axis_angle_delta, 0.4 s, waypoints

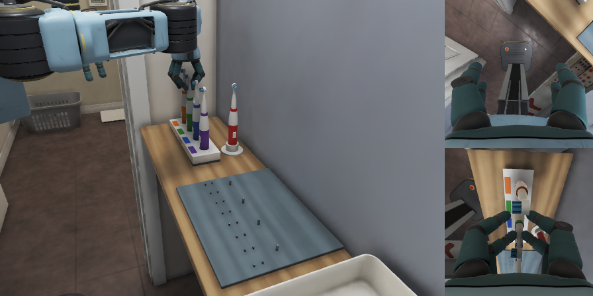R 581 -127 179, 0 -2 -100, 85 -53 1, 23, tips 19 -20 131, 19 20 131, -19 11 127, -19 -10 128. L 281 -34 278, 0 0 -100, 0 -100 0, 112, tips 19 66 131, 19 -66 131, -19 -66 131, -19 66 131. Base. Camera -175 -763 494, 73 48 -48, 56 -83 2

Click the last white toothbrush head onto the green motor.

right position: 0.1 -0.2 -0.4; rotation: 0.99 0.10 0.05 0.4; index: 0.0 0.0 0.0; middle: 0.0 -1.8 -0.8; ring: 0.0 1.8 -0.9
left position: 0.2 -0.1 0.0; rotation: 0.20 0.94 0.28 0.1
base: 0.0 0.0 0.0
